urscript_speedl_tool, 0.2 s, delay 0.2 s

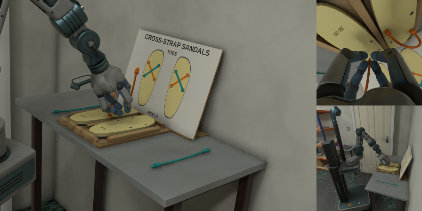R -75 404 1224, 44 83 35, 51 -55 66, 16, tips 0 -18 158, 18 0 158, 0 17 159, -17 0 159. Base. Camera 490, 3 30 95, 100 -10 0

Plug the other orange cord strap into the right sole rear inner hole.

speedl(in_tool([0.057, -0.011, 0.014, 0.00, -0.02, -1.10]), a=5)
rq_move(253)
set_thumb([0.000, 0.000, 0.000])
set_index([0.000, 0.000, 0.000])
set_middle([0.000, 0.000, 0.000])
set_ring([0.000, 0.000, 0.000])
set_base([0.000, 0.000, 0.00])
